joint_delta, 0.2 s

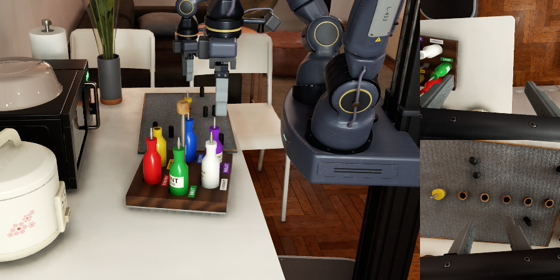R joints 0 31 -15 100 -16 47 -18, 462 -302 914, 0 1 -100, -28 96 1, 46. L joints 0 -2 -16 99 -20 78 -12, 349 383 1110, 0 0 -100, 0 100 0, 110. Torso joints 529. Base. Camera 348 1308 1474, 2 -90 -44, -100 -3 2

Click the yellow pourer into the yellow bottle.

R573525495460518489454500 L500500500500500500501500 B500500500
